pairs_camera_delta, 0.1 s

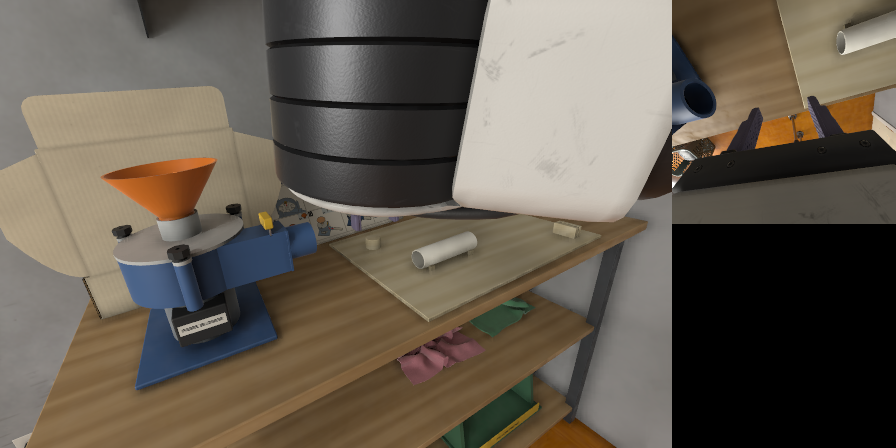R 69 -10 536, 9 93 36, 92 -22 34, 64. Base. Camera 362, -9 -93 -36

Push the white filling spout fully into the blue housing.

position x=+17 y=+2 z=+15 rotation rx=+0.8 ry=+8.8 rz=+3.4
